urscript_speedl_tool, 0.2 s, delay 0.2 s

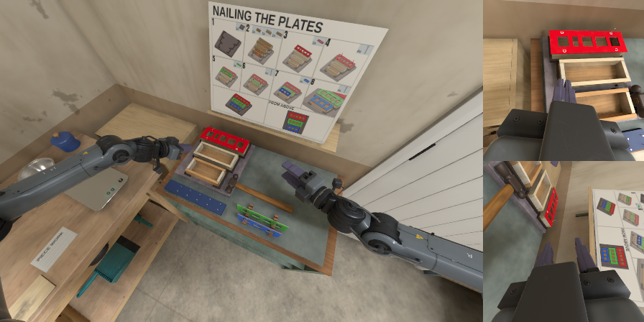R 155 498 273, -56 26 79, -16 -97 21, 45. L -239 595 442, 45 70 56, 78 0 -62, 2. Base. Head 8 58. Camera 728, 0 85 53, 100 0 0

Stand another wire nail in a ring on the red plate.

speedl(in_tool([0.000, 0.000, 0.000, 0.00, 0.00, 0.00]), a=5) # right
rq_move(134) # right
speedl(in_tool([0.153, -0.009, 0.162, 0.17, 0.03, -0.14]), a=5) # left
rq_move(255) # left
set_base([0.000, 0.000, 0.00])
set_head([0.00, 0.00])
